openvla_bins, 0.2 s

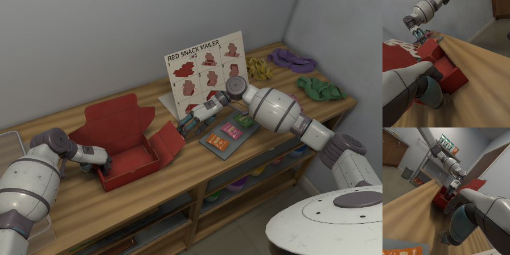R -1 20 1272, -46 68 58, -75 6 -66, 55, tips 22 20 154, 30 97 155, 6 95 155. L -347 167 1163, -14 61 78, -89 27 -37, 3, tips 21 -51 151, 29 -75 153, 5 -75 154. Base. Camera 1034, 10 -66 -75

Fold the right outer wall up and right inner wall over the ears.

111 129 115 126 125 131 105 128 128 128 128 127 128 128 127 128 128 128 128 128 128 128 0 128 128 128 128 128 128 128 128 128 128 128 128
